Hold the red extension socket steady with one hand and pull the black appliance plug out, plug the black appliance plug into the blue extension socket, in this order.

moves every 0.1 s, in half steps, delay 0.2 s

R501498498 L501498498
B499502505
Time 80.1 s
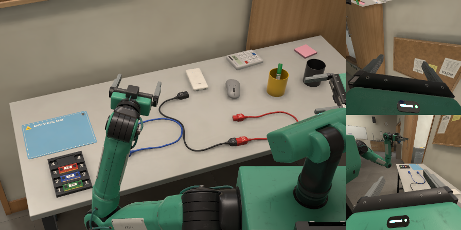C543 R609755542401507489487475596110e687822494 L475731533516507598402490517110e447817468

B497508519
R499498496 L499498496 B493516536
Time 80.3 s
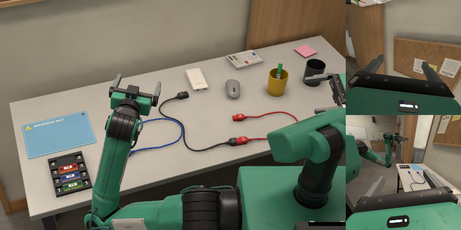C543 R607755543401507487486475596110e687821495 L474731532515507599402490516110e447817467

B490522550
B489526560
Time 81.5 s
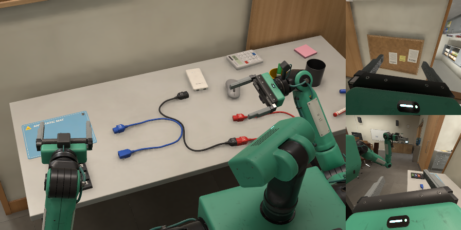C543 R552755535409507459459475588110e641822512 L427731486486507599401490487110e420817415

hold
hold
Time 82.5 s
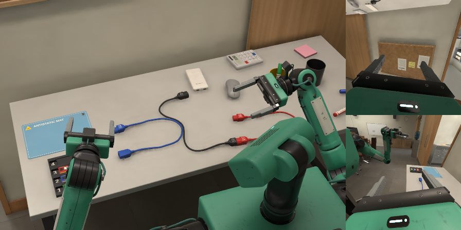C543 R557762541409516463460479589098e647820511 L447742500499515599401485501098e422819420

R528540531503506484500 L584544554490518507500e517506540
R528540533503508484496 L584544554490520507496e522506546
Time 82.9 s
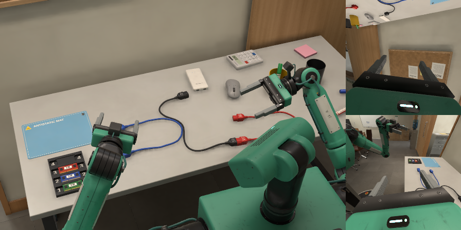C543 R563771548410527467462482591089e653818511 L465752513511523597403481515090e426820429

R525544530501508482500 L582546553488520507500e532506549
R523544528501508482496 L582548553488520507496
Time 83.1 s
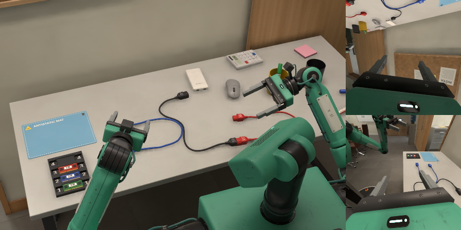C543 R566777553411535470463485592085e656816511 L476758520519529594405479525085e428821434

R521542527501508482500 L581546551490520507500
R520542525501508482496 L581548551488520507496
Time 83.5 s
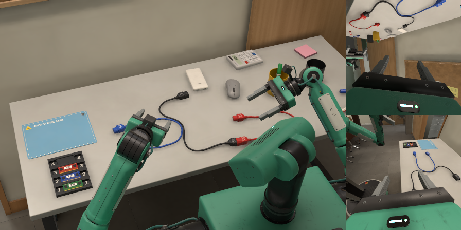C543 R570785558415545474466489593077e660814510 L491767530529537588411477538077e436822444

R517542520501506482500 L577550550485524508500e540502547
R515540519502508480495 L578552548485524508496
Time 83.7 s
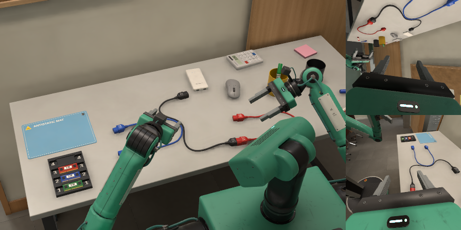C543 R573792561418553477468492594073e662813510 L502774538536544582416476549073e439822449

R511540518502508480500 L580552546485524508500
R510540515503508482496 L576554545485526508496
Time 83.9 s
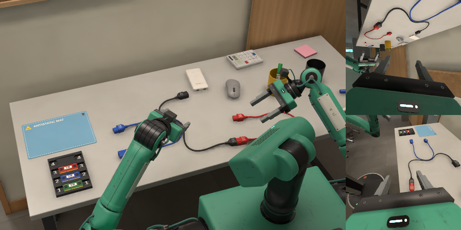C543 R574795563421557479470493595068e663811510 L508779542540548578420477556069e444822454

R509540513501506482500 L574556545483528508500
R509540513501506482496 L575558543483528510496
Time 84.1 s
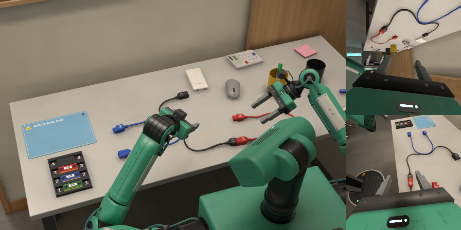C543 R576801565425564482472495596064e664811510 L519787548547556568429478567065e448820459

R507540512501508482500e497500503 L572556540483530510500e546484549
R505540510501508482496 L568556537483530510495e547484547
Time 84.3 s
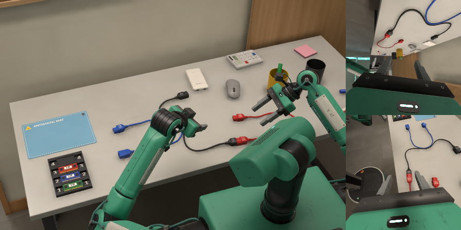C543 R576804567428568483473496596060e665810510 L525791552550560562435480573061e452819464

R502538507501506482500 L562556531483530510500e545480544
R502536507503506482500 L555552526482530511500e543476544
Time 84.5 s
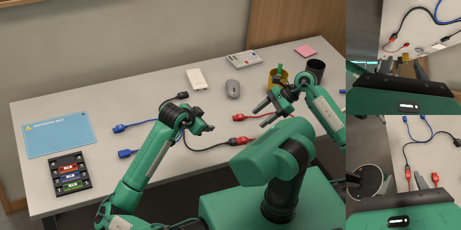C543 R577809568433572485476498597056e664810510 L533798556555566551444483581056e457817470

R501534504503506484500 L550552523482530511500
R499530502502506486500 L546550520483530510500
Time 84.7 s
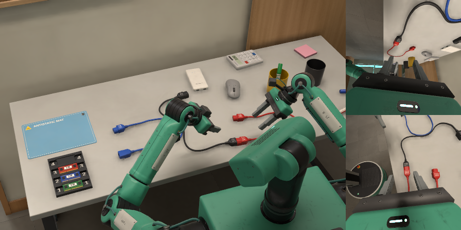C543 R577813569437577487478499598056e664810510 L539804559557572540454487588056e462815474

R498526501501506490500 L540548514483528510500
R494526500500504494500 L533546510483528510500
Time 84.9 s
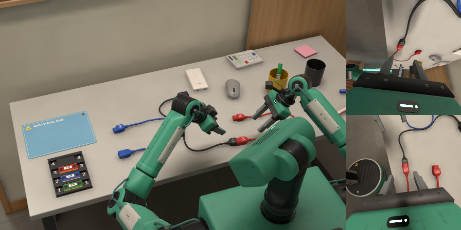C543 R577817570441580489480499598056e664810510 L544810562558576529465491593056e466812478

R494526498 L527542508488522507500
R494522498 L523540507493514504500
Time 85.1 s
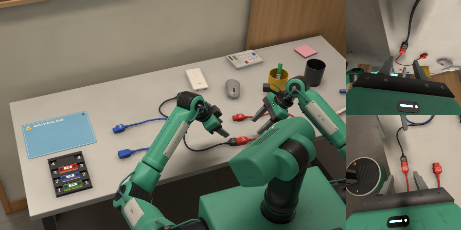C543 R577820570443582489482500598056e664810510 L548815564557580517475497597056e471809482

R495516496 L518536503497506503500
R495512496 L512530501
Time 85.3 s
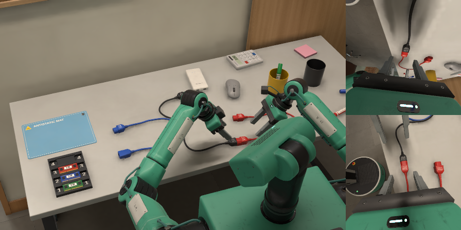C543 R576822570443582489482500598056e664811510 L550820565557581511481500598056e474808484

L504516499
L501504498
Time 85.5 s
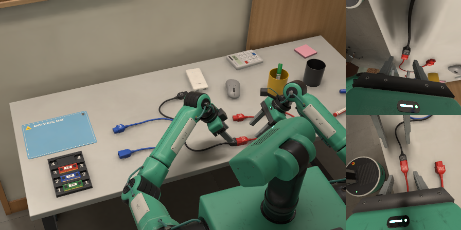C543 R576824570443582489482500598056e664812509 L552823565556582511482500598056e475808484

L499498498500500500500
hold
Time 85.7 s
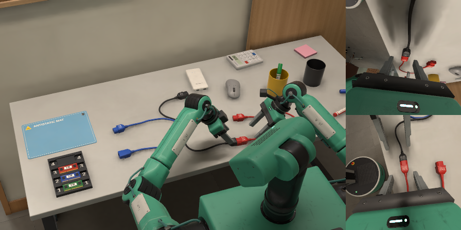C543 R576824570443582489482500598056e664812509 L552824565556582511482500598056e475809484

R499498498
hold
R497496497 L499496498
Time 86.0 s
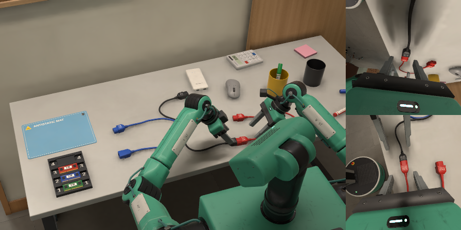C543 R576824570443582489482500598056e664812509 L552824565556582511482500598056e475808484

R497496495 L497494495
R497496495
hold
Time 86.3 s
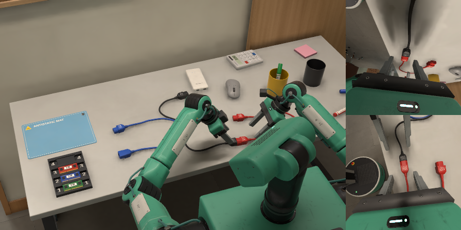C543 R576824570443582489482500598056e663812509 L552824565556582511482500598056e475808484

hold
hold
R494510500 L501510502
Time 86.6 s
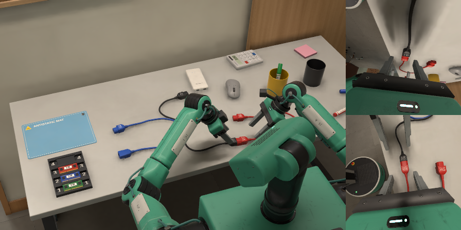C543 R576824569443582489482500598056e664812509 L552824565556582511482500598056e475808484

R487524500501498498497 L502522507500498500497
R481536501 L507532510e520512495
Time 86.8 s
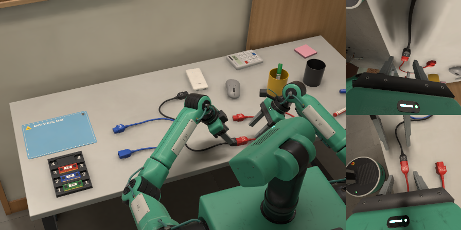C543 R575825570443582490482500598056e663812509 L552824565556582511482500598056e475809484

R475540499 L512536510501498498500
R476540497502500501497 L516536509
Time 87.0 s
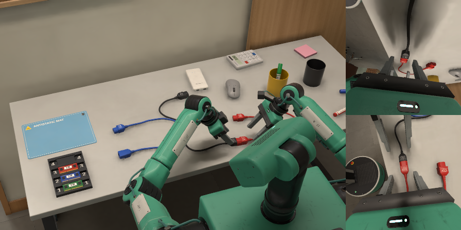C543 R573829570444582489481500598053e662813509 L553828567556582511481500598053e477810483

R478534496500500500494 L515530504500498500494
R482524497 L514522502
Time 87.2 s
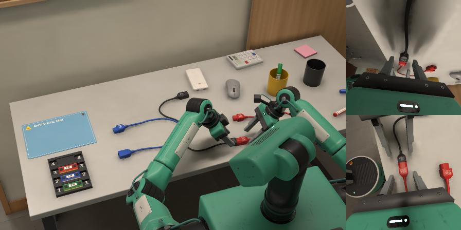C543 R571834570444582489481500598050e660815509 L554832568557582511480500598053e479811483

R487516496 L508516500
R493508496 L502506499
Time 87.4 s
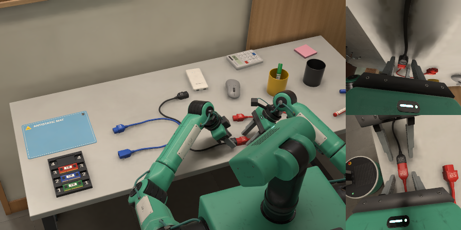C543 R569837570444582488481500598047e659816509 L556835568556582511480501598047e481812483

L501500498
hold
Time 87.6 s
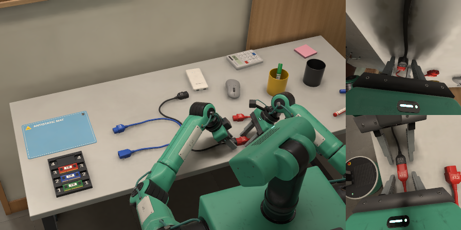C543 R568837570444582489481500598047e658817509 L557836568556582511480500598047e481812483

R497502497502500501497 L498498499500500500497
hold
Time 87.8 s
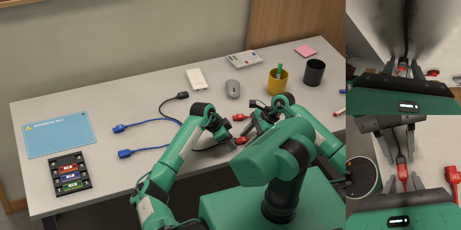C543 R568837570444582489481500598047e658817509 L557836568556582511480500598046e481812483

R497502497500500500460 L499498498500500500460
R497502497501500498460 L499498498500500500460
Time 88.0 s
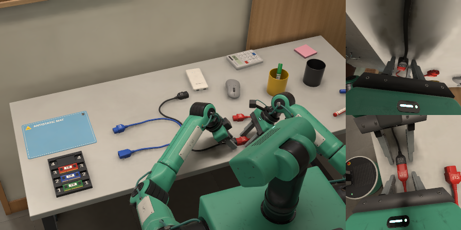C543 R568837570444582489481500598047e659817508 L557836569556582511480500598033e481812483

R497502497501500498460 L499500498500500500472
hold
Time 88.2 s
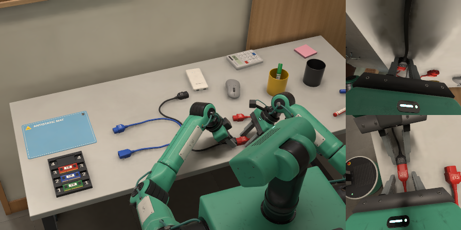C543 R568837570444582489481500598047e658816509 L557836568556582511480500598028e481812483

R496502499502502501464
R496502499
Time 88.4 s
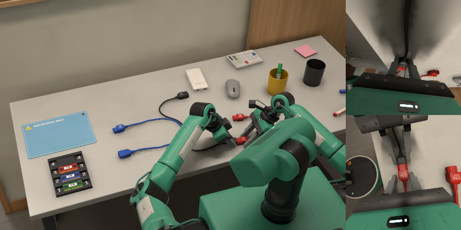C543 R568837569445582488480501598028e658816509 L557836568556582511480500598027e481812483

hold
hold
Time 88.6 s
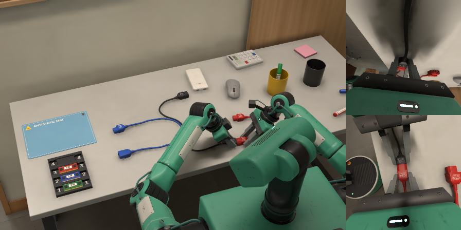C543 R568837569444582489481500598028e658816509 L557836568556582511480500598027e481812483

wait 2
L492498498
L484498497
L474498495501500502500
R501502498501500498500 L469498493
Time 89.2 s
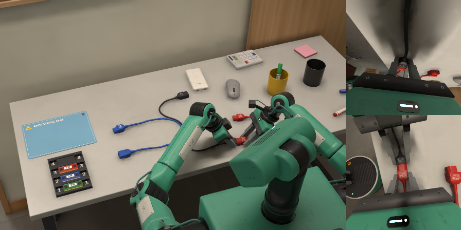C543 R568837569444582489481500598028e658817509 L556836568557582511480500598027e481812483

R506502500 L465500492499500504500
L460498495
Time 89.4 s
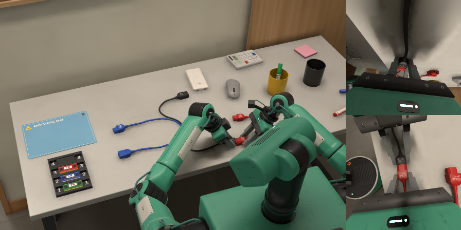C543 R567837569443582489480500598028e658817509 L555836568556582512480499598027e479812482

L456498493
L464498494
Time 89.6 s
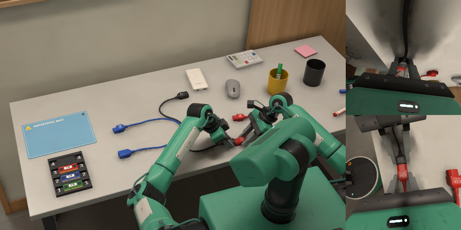C543 R566837569444582488480501598028e657817509 L553836567557582511480500598027e477812482

L477496493
L479496494
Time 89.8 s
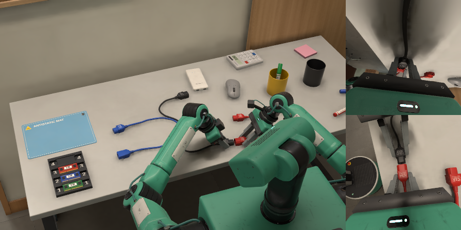C543 R567837569445582489480500598028e658816509 L548836567555583511480500598027e474812481

L487496494
hold
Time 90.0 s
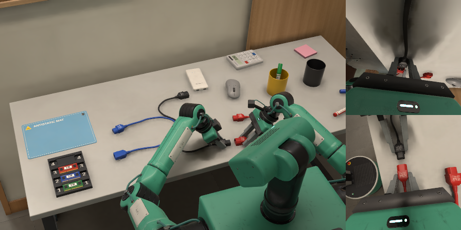C543 R567837569444582489481500598028e658816509 L546836566555583511480500598027e473813480

hold
hold
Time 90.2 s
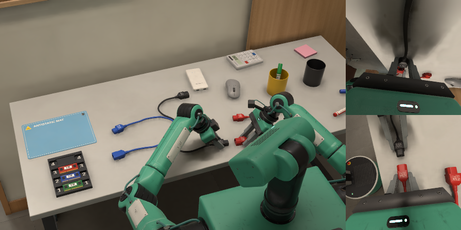C543 R568837570444582489481500598028e658816509 L545836566555583511480500598027e472813480

R499498498500500500500
hold
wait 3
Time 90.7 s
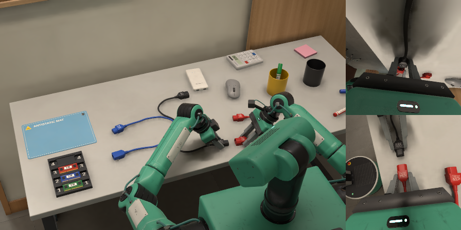C543 R568837570444582489481500598028e658817509 L545836566555583511480500598027e472813480

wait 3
R499498498500500500529 L492478493502502501500
L485458487506504500500
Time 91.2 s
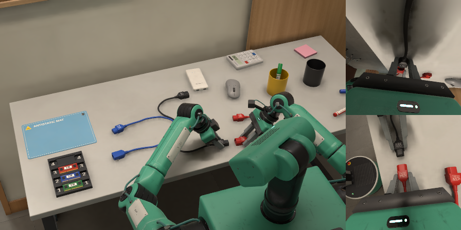C543 R568837570444582489481500598028e658816509 L545836566555583511480500598027e472813480

L477444485513512500500
R497494497 L472440481521520500500
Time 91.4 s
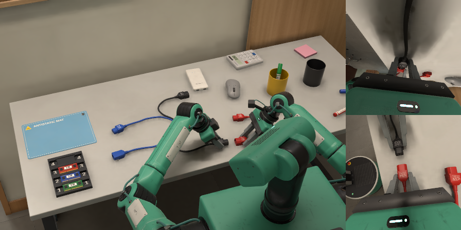C543 R568837570444582489481501598056e658816509 L543831565555582512482497598027e470812480

R493480496502500499500 L464438479525524499500
R485462496 L459438478527526500500
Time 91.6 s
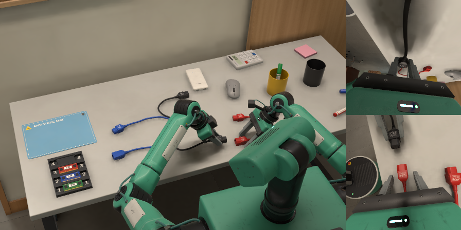C543 R567837570444582489481501598057e658816509 L540824563556581515491488599027e466811479

R458452494501496498500 L452438478527528500500
R428450489500494500500 L447442476527526500500e458494481
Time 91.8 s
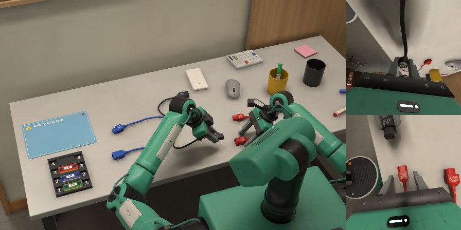C543 R566834569445583489481500598057e657815510 L537819561558580517498481598027e461810478

R406460487500492500500 L438444476527526500500
R400470485500492500500 L434446475527526500500
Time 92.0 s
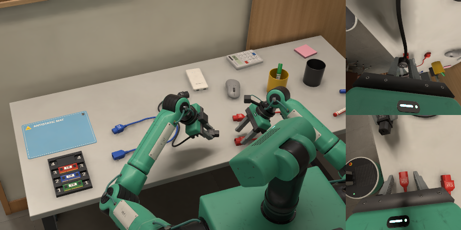C543 R559828569445583488478500598057e652814514 L531813559559578519507471595027e456809475

R398476485500492500500 L431446474527526500500
R398480485500494500500e414496525 L425448470527526500500
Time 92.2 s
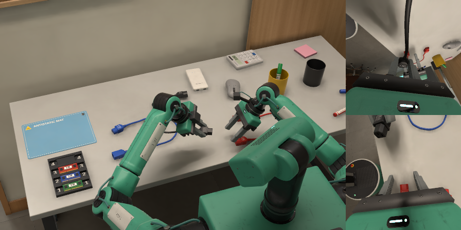C543 R548825567446583486475500597057e643813518 L524807556561576521517461591027e450808473

R396484484502494501500e410496522 L418450468527526500500
R396488484502494501500e411492518 L413452468527526500500
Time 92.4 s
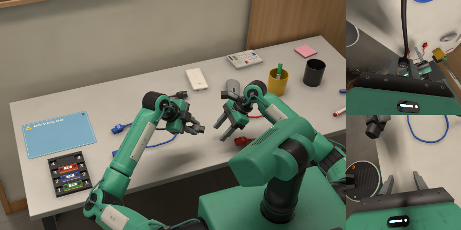C543 R534823566446583484472500596057e634812521 L514800552564573523527450582027e444807469

R396490486 L409454469525526499500
R396494484500496500500 L407456469525524499500
